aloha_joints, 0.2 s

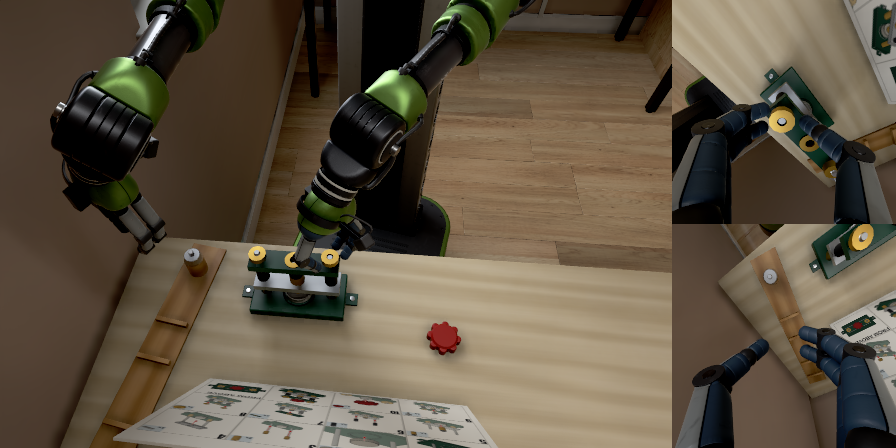R joints -8 23 67 -38 -104 -72, 581 -220 987, 0 0 -100, 26 97 0, 33, tips 0 -25 145, 12 24 147, -12 25 147. L joints -23 0 82 10 -42 165, 484 39 898, 0 -1 -100, 84 -54 1, 33, tips 0 26 146, 12 -24 146, -12 -24 147. Torso joints 842. Base. Camera 869 190 1542, -56 -20 -80, -31 95 -2
[-0.394, -0.004, 1.430, 0.177, -0.737, 2.871, 0.26, 0.000, 0.026, 0.146, 0.012, -0.024, 0.146, -0.012, -0.024, 0.147, -0.133, 0.396, 1.165, -0.658, -1.812, -1.256, 0.26, 0.000, -0.025, 0.145, 0.012, 0.024, 0.147, -0.012, 0.025, 0.147, 0.842, 0.000, 0.000, 0.000]

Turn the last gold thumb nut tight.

[-0.396, -0.004, 1.432, 0.163, -0.738, 2.891, 0.26, 0.000, 0.026, 0.146, 0.012, -0.024, 0.146, -0.012, -0.024, 0.147, -0.133, 0.395, 1.166, -0.658, -1.812, -1.256, 0.26, 0.000, -0.025, 0.146, 0.012, 0.025, 0.147, -0.012, 0.025, 0.146, 0.842, 0.000, 0.000, 0.000]
